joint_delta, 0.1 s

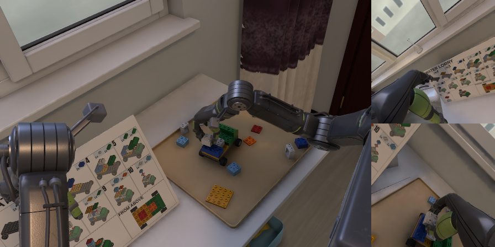R joints 29 30 -20 113 24 -95 30, 509 -230 97, -1 0 -100, 100 -5 -1, 25, tips 14 26 125, 23 66 126, 6 67 125, -10 42 56, -22 42 51. L joints 95 48 -59 97 70 -98 42, 533 249 365, 0 0 -100, -100 0 0, 96, tips 15 12 123, 21 -106 124, 4 -106 125, -13 -107 122, -28 -104 102. Torso joints 372. Base. Camera 116 385 835, 45 -59 -67, -84 -53 -9

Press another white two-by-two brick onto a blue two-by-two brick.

R489499498497493515501485t505537484i498478492m500482492r500500500l500500500 B500500500
